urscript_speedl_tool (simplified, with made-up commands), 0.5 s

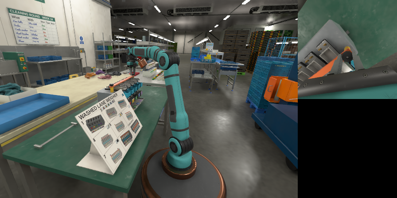R -161 264 1469, 0 100 1, 66 -1 75, 30. Base. Camera 531, 1 34 94, 100 -2 0

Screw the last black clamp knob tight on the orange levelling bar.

speedl(in_tool([0.000, 0.000, 0.001, 0.00, 0.01, 0.00]), a=5)
rq_move(150)
set_base([0.000, 0.000, 0.000])
